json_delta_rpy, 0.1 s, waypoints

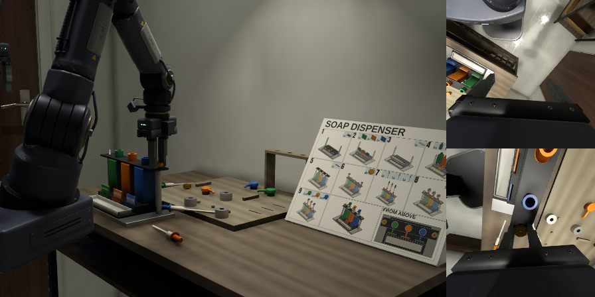R 396 -243 933, 0 1 -100, 99 -15 0, 27. L 311 231 1123, 0 0 -100, 0 100 0, 110. Base. Camera -790 -903 1192, 92 37 -16, 37 -93 0

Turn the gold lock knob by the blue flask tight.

{"right": {"position": {"x": 1.4, "y": -0.6, "z": 0.2}, "rotation": {"roll": -0.3, "pitch": -0.1, "yaw": -17.4}, "grip": 0.15}, "left": {"position": {"x": 0.4, "y": -0.6, "z": 0.0}}, "base": {"forward": 0.1, "left": 0.1, "turn_left": 0.0}}
